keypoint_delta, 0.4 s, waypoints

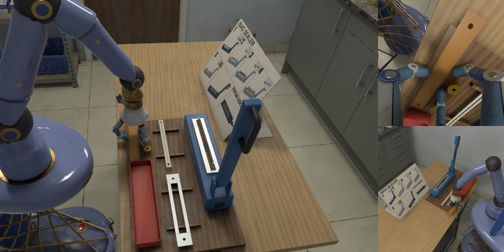R -133 802 786, 0 100 0, 98 0 18, 51, tips 0 -34 135, 29 17 134, -29 17 134. Base. Camera 818, 4 68 73, 100 -7 0

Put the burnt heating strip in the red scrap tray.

R500492500496500500505500501t500500500i500500500m500500500 B500500500
